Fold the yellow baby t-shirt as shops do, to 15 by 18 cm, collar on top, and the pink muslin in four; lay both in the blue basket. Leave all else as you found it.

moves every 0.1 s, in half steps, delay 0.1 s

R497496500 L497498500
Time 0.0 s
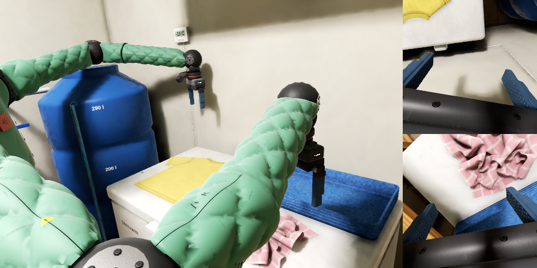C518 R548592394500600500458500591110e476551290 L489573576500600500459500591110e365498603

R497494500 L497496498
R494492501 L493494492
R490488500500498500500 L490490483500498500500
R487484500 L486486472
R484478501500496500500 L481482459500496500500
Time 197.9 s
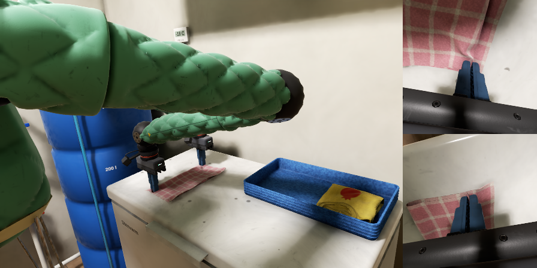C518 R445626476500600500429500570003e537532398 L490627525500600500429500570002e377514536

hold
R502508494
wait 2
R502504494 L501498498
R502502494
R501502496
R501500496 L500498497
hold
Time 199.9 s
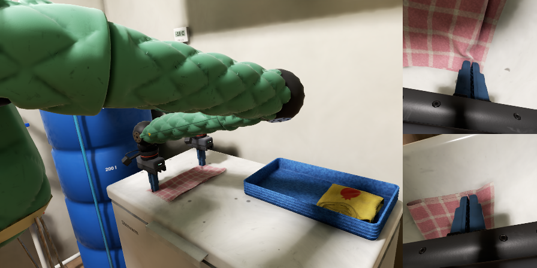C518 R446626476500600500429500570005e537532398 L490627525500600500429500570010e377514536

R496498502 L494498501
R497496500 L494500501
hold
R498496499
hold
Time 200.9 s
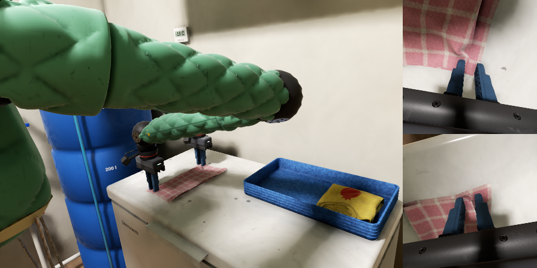C518 R445626477499600500429499570018e536532399 L489627526500600500429500570017e376514536

R500480497500500500503 L500480497501500498505
R500464497 L498462496
R499454494500502497514 L491448496502500501517
R502448487 L478446496
R504446481500500500512 L465450494500500500511
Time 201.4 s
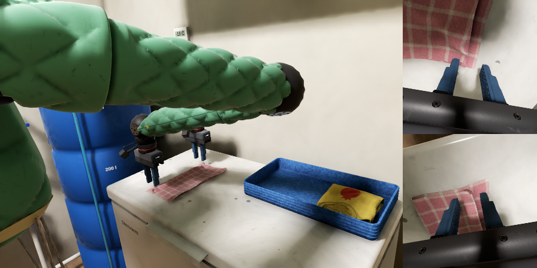C518 R445618476501600500429500571033e537529399 L487619526500600501429499570034e373510537

R507446478 L460450493
R508448476500500500512 L459452495500500500511
R508452479 L463454493
R506456482499500502503 L465458494500500500504e476478505
R505464484 L472466494e483484503
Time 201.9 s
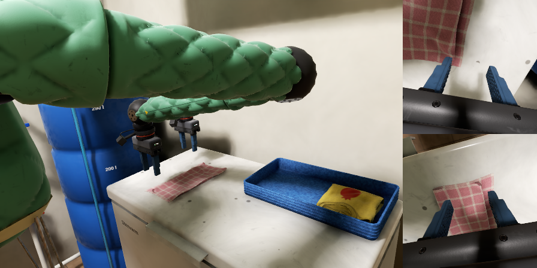C518 R447604471500600500429500570060e542521395 L477607524501600501429500570060e361503540

R504476488 L484478495
R502488494 L492490497
hold
L500496497
hold
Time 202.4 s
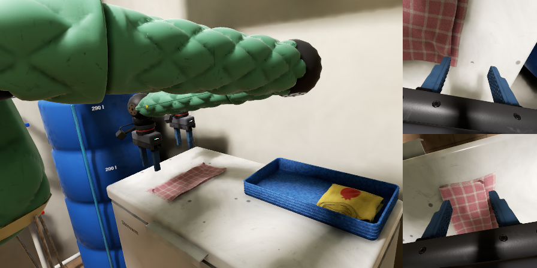C518 R447601469500600500429500570060e543517393 L473603524501600501429500570060e357500540

R500498497501500498497 L500496497500500500496
R498502499 L505502496
R498510503500500500490 L512508497500500500485
R497524510 L524518498
R497534515500500500490 L534526501502500501473
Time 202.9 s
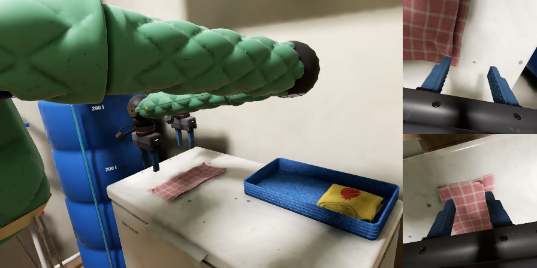C518 R447603470500600500429500570048e543518394 L475605524500600500429500570060e358501540

R497538518 L541530498
R497540518501500498491 L543530499500500500462
R497542518 L541530498
R495540516 L538532499500500500491
R496538509 L527534497
